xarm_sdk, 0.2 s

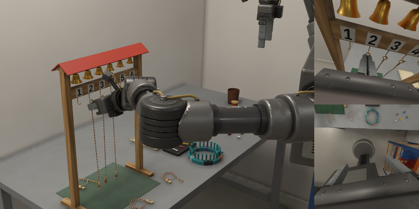R 283 -143 538, 0 0 -100, 0 -100 0, 110. L 745 197 349, 90 -23 -38, -25 -97 0, 3. Base. Camera 49 1229 835, 39 -85 -36, -91 -42 0
right.set_servo_cartesian([282.9, -142.7, 538.0, -179.9, 0.0, 0.0])
right.set_gripper_position(850)
left.set_servo_cartesian([745.4, 197.4, 349.3, -179.8, -67.9, -14.5])
left.set_gripper_position(23)
base.move(0.0, 0.0, 0.0)

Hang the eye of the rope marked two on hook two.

right.set_servo_cartesian([282.8, -142.8, 538.0, -179.9, 0.0, 0.0])
left.set_servo_cartesian([745.4, 197.4, 349.1, -179.8, -67.8, -14.6])
left.set_gripper_position(155)
base.move(-0.1, 0.0, 0.0)
